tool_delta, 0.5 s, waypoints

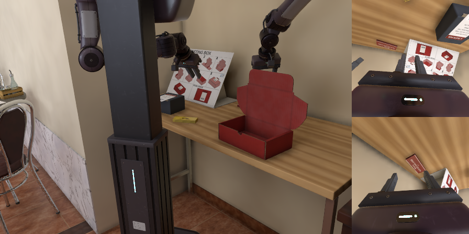R 373 307 1307, 6 91 42, -100 6 0, 72. L 75 279 1350, 38 79 48, -78 0 62, 24. Base. Camera 481, -2 33 94, 100 6 0

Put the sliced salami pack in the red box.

R477501613474517447512 L500500500 B500500500
